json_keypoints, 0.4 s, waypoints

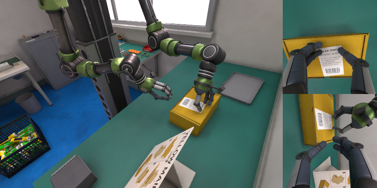R 466 -53 160, 81 33 -48, 50 3 87, 15, tips 0 -17 145, 12 15 147, -12 15 146. L 612 36 112, 17 2 -98, -18 -98 -5, 40, tips 0 30 147, 12 -27 147, -12 -27 146. Base. Camera 745 -477 602, -57 52 -63, 74 66 -12
{"right": {"points": [368.6, -92.9, 217.8, 457.4, -54.0, 145.0, 474.9, -52.8, 175.3], "thumb": [0.0, -16.9, 145.5], "index": [11.5, 15.1, 146.5], "middle": [-11.5, 15.4, 146.4]}, "left": {"points": [591.3, 34.1, 230.4, 606.9, 6.7, 110.8, 617.4, 65.8, 113.7], "thumb": [0.0, 30.1, 146.6], "index": [11.5, -27.1, 146.6], "middle": [-11.5, -27.1, 146.5]}, "base": [0.0, 0.0, 0.000]}

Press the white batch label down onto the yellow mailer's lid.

{"right": {"points": [366.6, -92.9, 218.0, 455.6, -53.8, 145.5, 473.1, -52.7, 176.1], "thumb": [0.0, -17.0, 145.5], "index": [11.5, 14.5, 146.5], "middle": [-11.5, 15.5, 146.3]}, "left": {"points": [576.0, 34.4, 217.8, 594.0, 9.9, 98.1, 600.5, 67.7, 101.4], "thumb": [0.0, 28.4, 146.0], "index": [11.5, -27.2, 146.6]}, "base": [0.3, -0.1, 0.000]}
